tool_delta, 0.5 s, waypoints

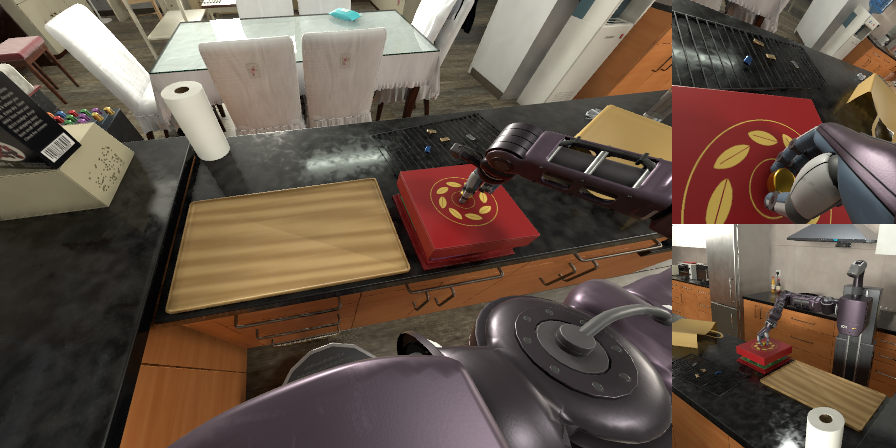R 319 431 378, -14 98 -10, 63 17 76, 16, tips 11 23 104, 20 51 105, 4 51 105, -8 36 47, -18 35 43. Base. Head -19 56. Camera 548, 0 83 56, 100 0 0

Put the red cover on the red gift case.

R500514517507500500485t506526490i498489497m500489495r500499500l500500500 B500500500
